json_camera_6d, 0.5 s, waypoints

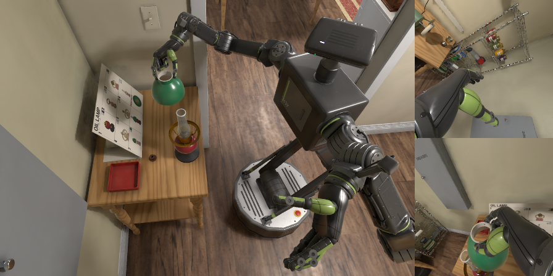R -162 -242 1057, 9 99 13, -99 10 -3, 34, tips 15 14 124, 15 81 125, 6 45 63, -10 42 56, -22 41 51. L 145 172 502, -98 16 -12, -18 -97 18, 96, tips 15 12 123, 21 -106 124, 4 -106 125, -13 -107 122, -28 -104 102. Base. Camera 1195, -2 -55 -84
{"right": {"position": [-0.162, -0.242, 1.057], "rotation": [0.045, 0.123, -0.991, -0.995, 0.096, -0.033], "gripper": 0.034, "thumb": [0.015, 0.014, 0.124], "index": [0.015, 0.081, 0.125], "middle": [0.006, 0.045, 0.063], "ring": [-0.010, 0.042, 0.056], "little": [-0.022, 0.041, 0.051]}, "left": {"position": [0.145, 0.172, 0.502], "rotation": [0.088, -0.199, -0.976, -0.182, -0.966, 0.181], "gripper": 0.096, "thumb": [0.015, 0.012, 0.123], "index": [0.021, -0.106, 0.124], "middle": [0.004, -0.106, 0.125], "ring": [-0.013, -0.107, 0.122], "little": [-0.028, -0.104, 0.102]}, "base": [0.000, 0.000, 0.000]}

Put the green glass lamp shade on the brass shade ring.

{"right": {"position": [-0.116, -0.173, 1.031], "rotation": [0.119, 0.117, -0.986, -0.978, 0.186, -0.096], "gripper": 0.019, "thumb": [0.016, 0.035, 0.121], "index": [0.017, 0.060, 0.122], "middle": [0.006, 0.045, 0.063], "ring": [-0.010, 0.042, 0.056], "little": [-0.021, 0.041, 0.052]}, "left": {"position": [0.146, 0.174, 0.501], "rotation": [0.088, -0.198, -0.976, -0.181, -0.967, 0.180], "gripper": 0.096, "thumb": [0.015, 0.012, 0.123], "index": [0.021, -0.106, 0.124], "middle": [0.004, -0.106, 0.125], "ring": [-0.013, -0.107, 0.122], "little": [-0.028, -0.104, 0.102]}, "base": [0.000, 0.000, 0.000]}
